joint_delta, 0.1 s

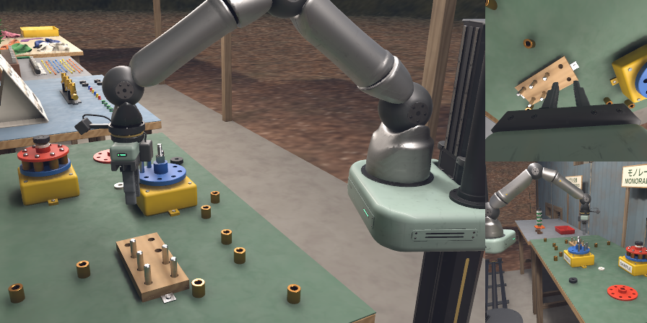R joints -11 44 4 80 -3 56 16, 636 140 130, 0 0 -100, -1 -100 0, 29. Torso joints 524. Base. Camera 434 1013 527, -3 -94 -35, -100 3 0

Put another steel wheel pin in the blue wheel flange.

R460527500486499487539500
